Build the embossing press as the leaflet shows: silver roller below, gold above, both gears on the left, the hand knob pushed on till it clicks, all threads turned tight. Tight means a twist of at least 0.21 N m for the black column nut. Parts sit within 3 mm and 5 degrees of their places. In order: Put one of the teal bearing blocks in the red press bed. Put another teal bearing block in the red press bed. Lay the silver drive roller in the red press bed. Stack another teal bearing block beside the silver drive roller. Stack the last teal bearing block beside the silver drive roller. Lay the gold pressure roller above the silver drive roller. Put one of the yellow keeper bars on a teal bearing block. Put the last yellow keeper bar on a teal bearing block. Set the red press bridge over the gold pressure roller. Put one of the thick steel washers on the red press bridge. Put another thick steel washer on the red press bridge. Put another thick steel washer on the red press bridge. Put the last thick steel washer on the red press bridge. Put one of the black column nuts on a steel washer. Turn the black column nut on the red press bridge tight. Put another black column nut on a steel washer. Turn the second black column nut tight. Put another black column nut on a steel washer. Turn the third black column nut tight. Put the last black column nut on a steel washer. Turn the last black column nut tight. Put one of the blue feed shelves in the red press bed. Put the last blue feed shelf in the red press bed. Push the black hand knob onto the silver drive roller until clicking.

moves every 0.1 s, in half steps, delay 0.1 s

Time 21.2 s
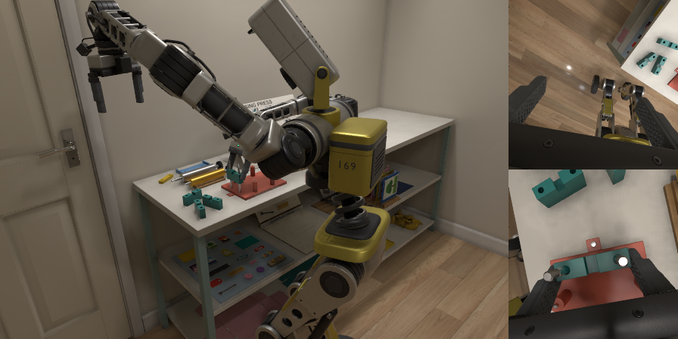C522 R474641570467590473436500577080e556581617 L411550482500600500552500585110e459524436

R500538500
R500528500
R500520500
R500510500
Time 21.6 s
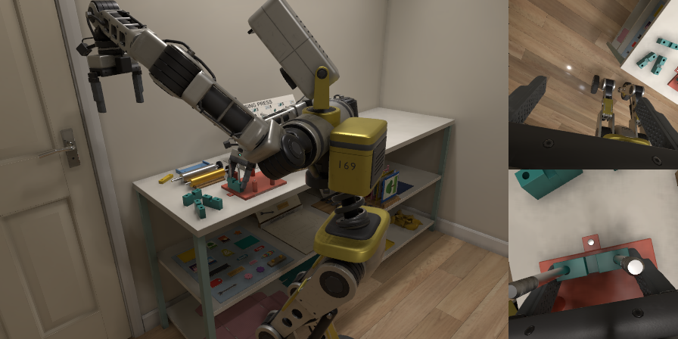C522 R474649571467591473436500577080e556584616 L411550482500600500552500585110e459524436

hold
hold
R502502500500500498515
hold
hold
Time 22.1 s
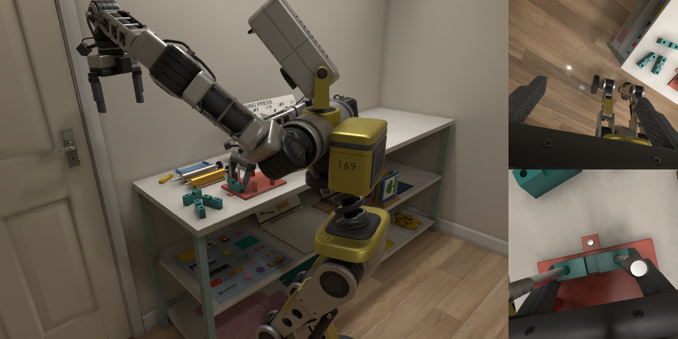C522 R474650571467591473436500577085e556585616 L411550482500600500552500585110e459524436

hold
R498488500
R498466500
R500434500
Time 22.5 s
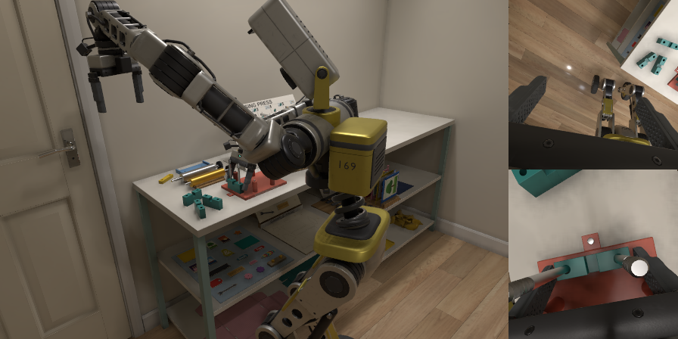C522 R474649571468591473436500577095e555585616 L411550482500600500552500585110e459524436

R500404500
R493392493500498500500e496452503
R483398478500492500500
R465440455500486500500
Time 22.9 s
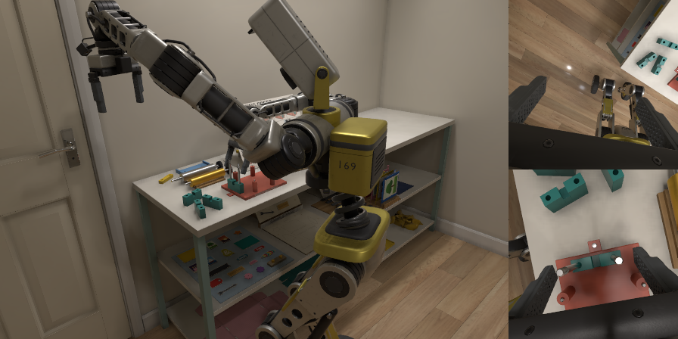C522 R473630570467591473436500577095e556577617 L411550482500600500552500585110e459524436

R444504431500478500500
R432548415500474498506
R430558413500474500500
R441550426500478500500
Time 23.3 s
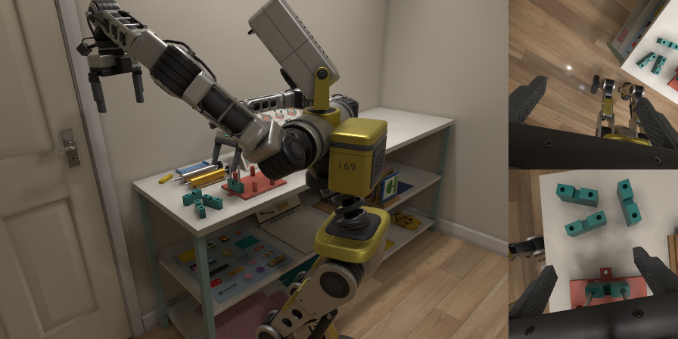C522 R465626559472591469427500568095e539576612 L411550482500600500552500585110e459524436

R458538447500486500500
R474522469500494502500
R489510489500498502500
hold
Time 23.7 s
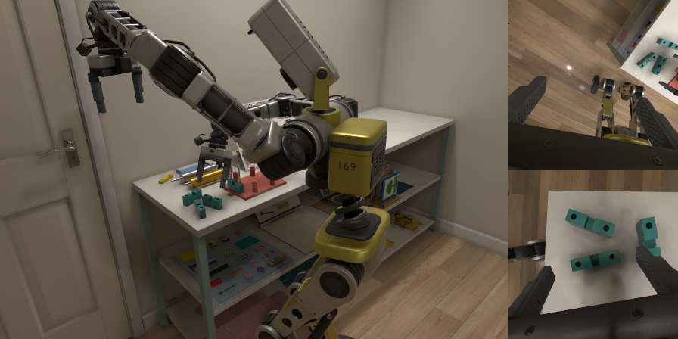C522 R453635544477591466418501557101e525581604 L411550482500600500552500585110e459524436

hold
R502524498e502506500
R504546497498500502500e504518500
R504560499e502526498
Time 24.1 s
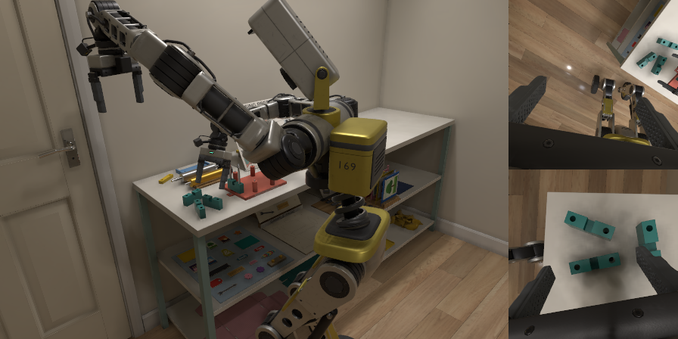C522 R453637543476591465418500557101e525582603 L411550482500600500552500585110e459523436

R502564500
R500554498
R500538500
R500520500
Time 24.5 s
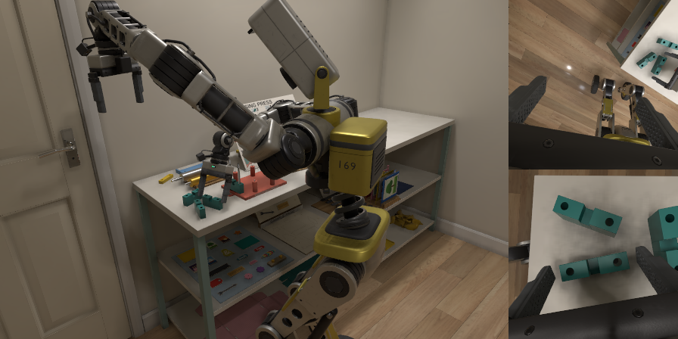C522 R453650543476590465418500557101e525588603 L411550482500600500552500585110e459523436

hold
R500500500
R500498500500500500467
hold
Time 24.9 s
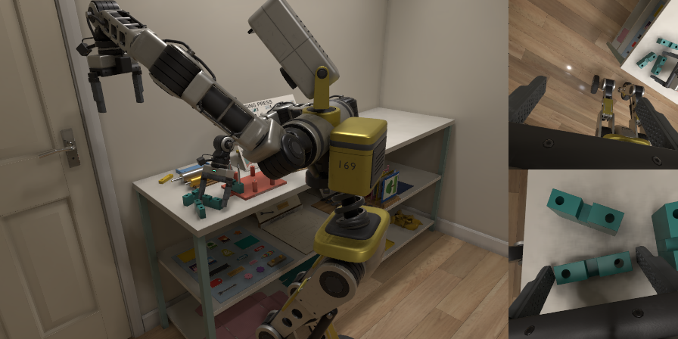C522 R453653543476590465418500557101e525589602 L411550482500600500552500585110e459523436

hold
hold
hold
hold
R500480500
